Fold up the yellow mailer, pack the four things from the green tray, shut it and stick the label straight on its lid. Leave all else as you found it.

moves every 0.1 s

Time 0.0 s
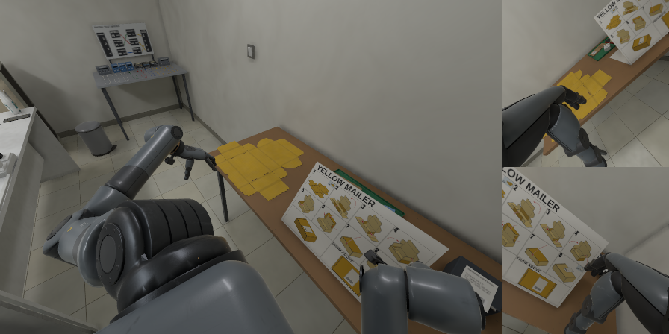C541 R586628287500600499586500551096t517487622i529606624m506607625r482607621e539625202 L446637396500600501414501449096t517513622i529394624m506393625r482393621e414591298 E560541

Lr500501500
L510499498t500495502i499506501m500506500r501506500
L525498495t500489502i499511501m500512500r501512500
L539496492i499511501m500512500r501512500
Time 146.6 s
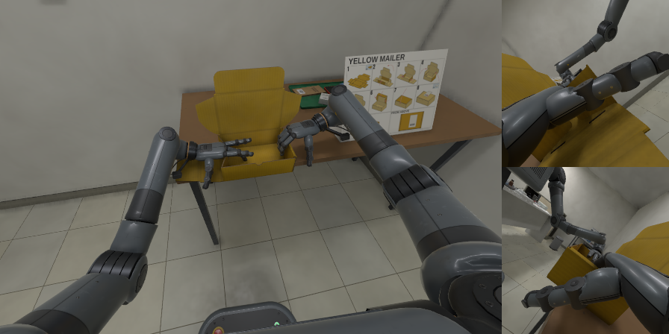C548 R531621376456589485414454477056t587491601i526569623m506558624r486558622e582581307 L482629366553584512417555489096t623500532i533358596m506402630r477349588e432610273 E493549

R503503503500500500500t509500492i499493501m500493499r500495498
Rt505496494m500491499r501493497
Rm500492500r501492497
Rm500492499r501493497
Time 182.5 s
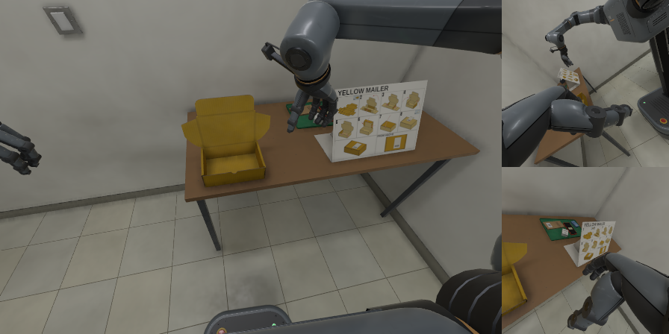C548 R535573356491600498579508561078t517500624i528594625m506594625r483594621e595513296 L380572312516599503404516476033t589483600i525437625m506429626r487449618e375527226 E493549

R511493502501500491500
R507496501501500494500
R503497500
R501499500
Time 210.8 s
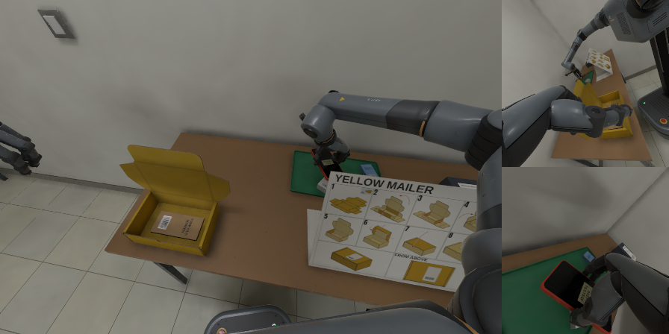C548 R567628373500600501597500525067t517505624i527589625m506589625r487542557e597547305 L380572312516599503404516476033t589483600i525437625m506429626r487449618e375527226 E493549

R439491504500475500500
R439491502500474500500
R442491494500473500500
R447493484500474500500
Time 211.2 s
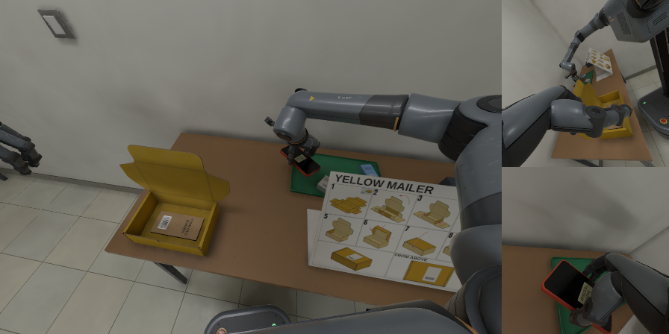C548 R541625373500600500580500560067t517505624i527589625m506589625r487542557e589546310 L380572312516599503404516476033t589483600i525437625m506429626r487449618e375527226 E493549

R455494471500474501500
R462497460500474501500
R470498451500474500500
R474499445500475500500
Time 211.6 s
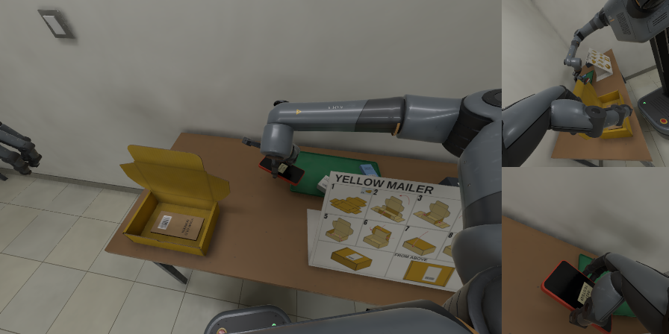C548 R524623358500600501551499586067t517505624i527589625m506589625r487542557e590543310 L380572312516599503404516476033t589483600i525437625m506429626r487449618e375527226 E493549

R476500442500478500500
R475501442499481500500
R472501444499485500500e489500507
R469501446499488500500e479503513
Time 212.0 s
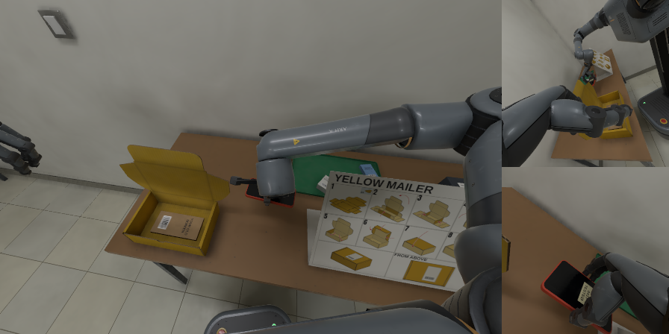C548 R513624333500600501524499597067t517505624i527589625m506589625r487542557e589542310 L380572312516599503404516476033t589483600i525437625m506429626r487449618e375527227 E493549

R466500449499493500500e466509518
R461500452
R454502461
R446501474500500500500
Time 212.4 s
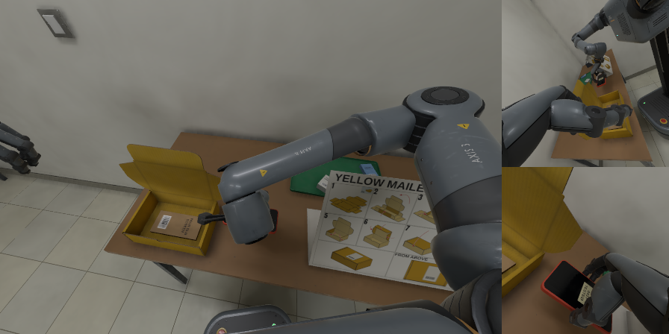C548 R496624313500600500518500598067t517505624i527589625m506589625r487542557e570547318 L380571312516599504404516476033t589483600i525437625m506429626r487449618e375527226 E493549

R441502490
R439501503
R439501511
R439501515e452510494
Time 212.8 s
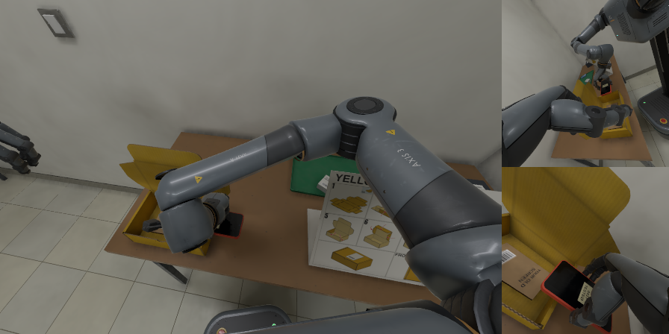C548 R471625312501600500518500598067t517505624i527589625m506589625r487542557e544553320 L380571312516599503404516476033t589483600i525437625m506429626r487449618e375527226 E493549

R439501516500499501500
R440503516
R445508515
R453515513
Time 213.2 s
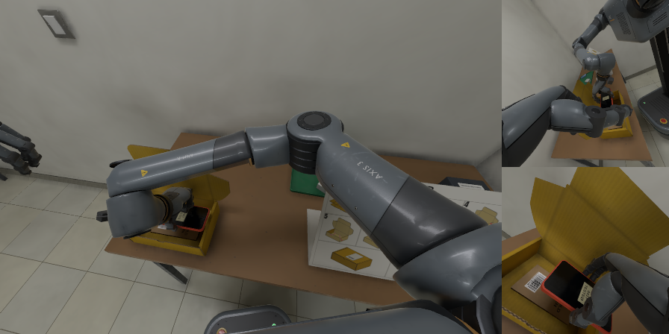C548 R445627318501600499518500598067t517505624i527589625m506589625r487542557e524557314 L380572312516599504404516476033t589483600i525437625m506429626r487449618e375527226 E493549

R471527509
R489536505e487522489
R499536504t500515500r500501499
R501531503
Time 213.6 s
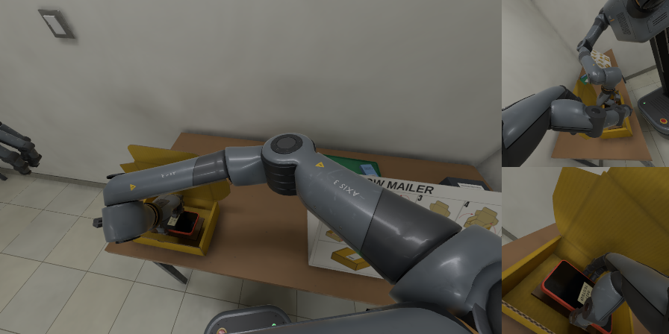C548 R437641320501600500518500598067t517505624i527589625m506589625r486542557e516564308 L380572312516599504404516476033t589483600i525437625m506429626r487449618e375527226 E493549

R501524502
R501518501
R501510500
hold
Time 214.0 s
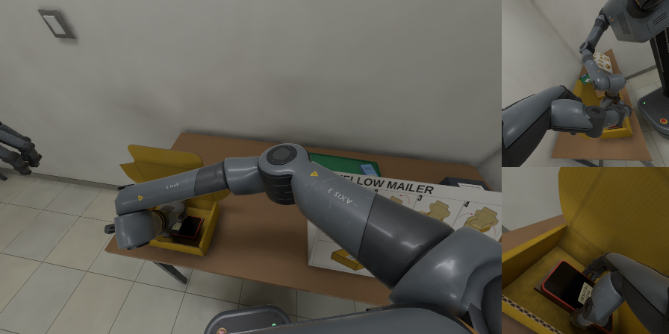C548 R437649320500600500518500598067t516505624i527589625m506589625r486543556e515568307 L380572312516599504404516476033t589483600i525437625m506429626r487449618e375527226 E493549

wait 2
R500501501
hold
R501501500
hold
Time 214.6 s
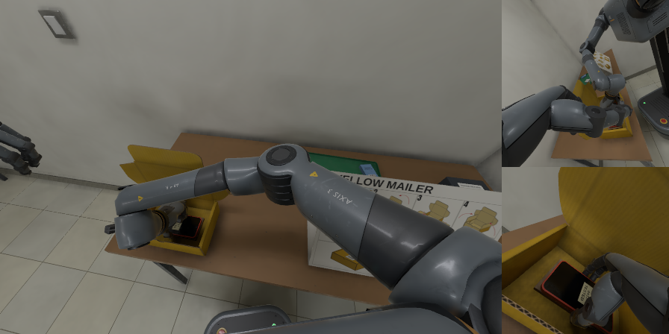C548 R437649320500600500518500598067t516505624i527589625m506589624r486543556e515568307 L380572312516599504404516476033t589483600i525437625m506429626r487449618e375527227 E493549

hold
R500499500
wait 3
R500500500t501513500i500494500m500494499
Rt501505500i500498500m500497500
Rt500499500i500501500m500501500
Rt500499500i500501500
Rt500499500i500502500m500502500
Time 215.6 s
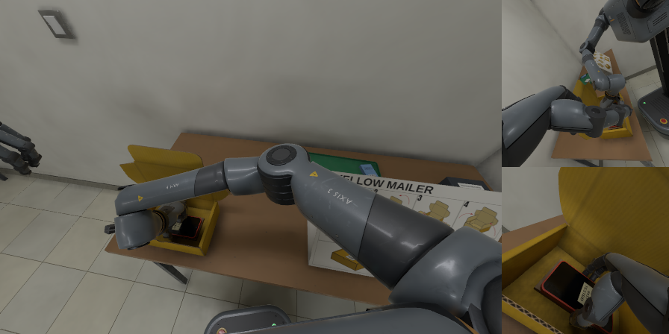C548 R437649320500600500518500598071t516503624i528590625m506590624r486543556e515568307 L380572312516599504404516476033t589483600i525437625m506429626r487449618e375527226 E493549

Rt500498500i500503500m500503500
Rt500496500i500504500m500504500
Rm500504500
Ri500502500r500499503
Rr500498506
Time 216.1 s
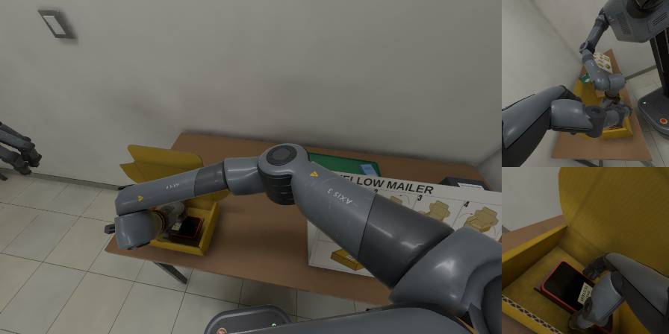C548 R437649320500600500518500598079t516499624i528594625m506594624r486543557e515568307 L380572312516599504404516476033t589483600i525437625m506429626r487449618e375527226 E493549

Rt501500500i500501500r500498507
R501489500t501500500r500498507
R501474500
R501460500r500500503
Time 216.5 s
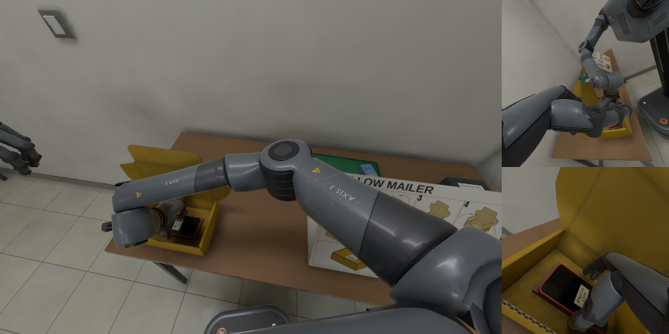C548 R437644320500600500518500598079t517499624i528595625m506595624r487540565e516565308 L380572312516599504404516476033t589483600i525437625m506429626r487449618e375527226 E493549

R503453499
R520459495500501500500r500500501
R540471490500503500500e534486518
R555484487500503499500e544493518
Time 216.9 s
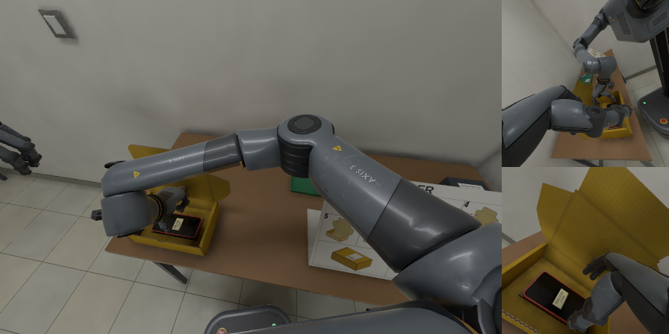C548 R446627318499600501519499598079t517499624i528595625m506595624r487540566e525556315 L380572312516599504404517476033t589483600i525437625m506429626r487449618e376527227 E493549

R562493485499504499500
R564498485499504499500
R564500485499504499500e545482509
R564500488499505499500e543480504
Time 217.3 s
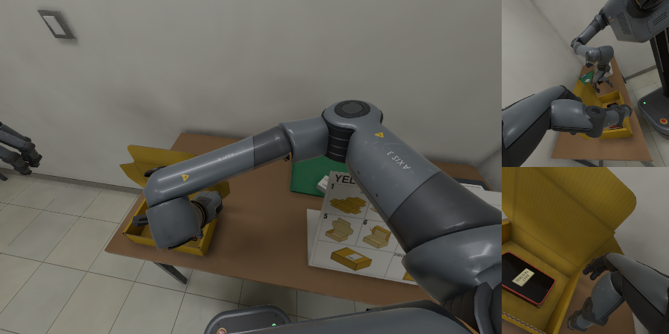C548 R472625312499600500524500597079t517499624i528595625m506595624r487540567e544552320 L380572312516599503404517476033t589483600i525437625m506429626r487449618e375527226 E493549

R565499493500507499500e548485501
R563499506499512499500e551490498
R559499520499518499500e552494493
R550498535499523499500
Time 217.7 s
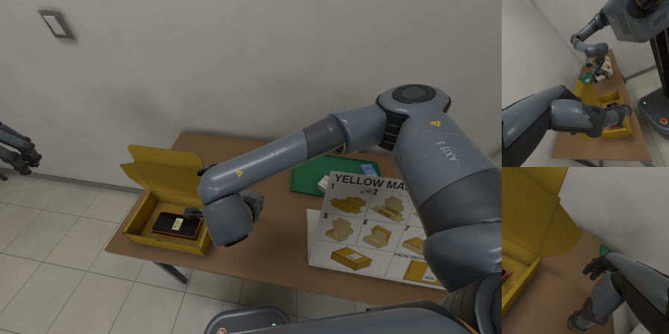C548 R498624315499600501540500592079t517499624i528595625m506595624r487540567e566546319 L380572312516599504404517476033t589483600i525437625m506429626r487449618e375527227 E493549

R543499544499525499500
R536499548500526499500
R531499547500527499500
R527499545500527499500
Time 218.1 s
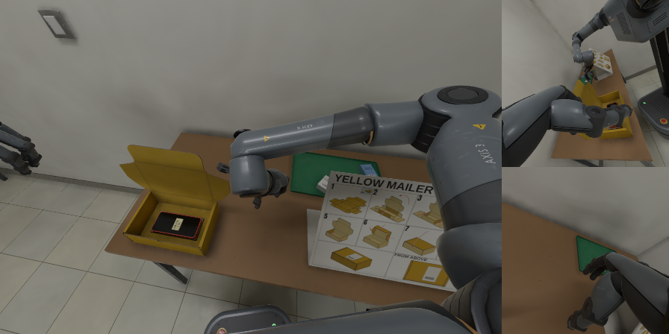C548 R514623334500600500571500570079t517499624i528595625m506595624r487540567e579545316 L380572312516599504404516476033t589483600i525437625m506429626r487449618e375527226 E493549

R525499543500526500500
R524499541500526500500
R523500539500526500500
R524501533501526500500
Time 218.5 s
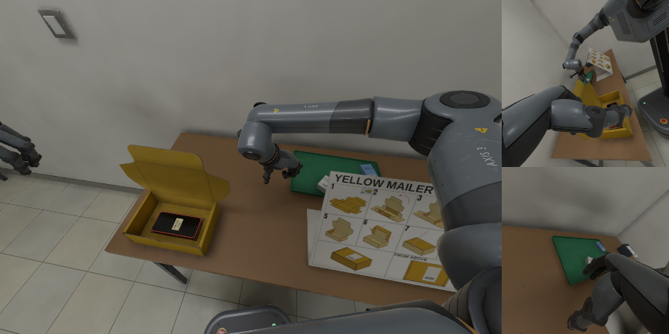C548 R524623352500600499593501537079t517499624i528595625m506595624r487540567e579547315 L380572312516599504404516476033t589483600i525437625m506429626r487449618e375527226 E493549

R527501528501526500500
R531501522500526500500e499497501
R535501517500527500500e503496499
R538501511501527499500
